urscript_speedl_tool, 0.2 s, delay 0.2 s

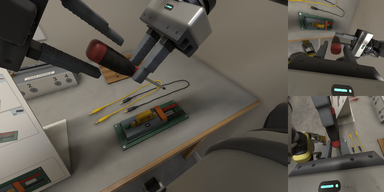R -15 135 191, -63 71 -32, -46 0 89, 26. L -61 90 167, 63 71 32, 63 -71 32, 50. Base. Head -30 47. Camera 374, 0 73 68, 100 0 0

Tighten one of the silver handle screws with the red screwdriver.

speedl(in_tool([0.000, 0.000, 0.000, 0.00, 0.00, 0.00]), a=5) # right
rq_move(217) # right
speedl(in_tool([-0.001, -0.001, 0.045, 0.00, 0.00, 0.00]), a=5) # left
rq_move(139) # left
set_base([0.000, 0.000, 0.00])
set_head([0.00, 0.00])
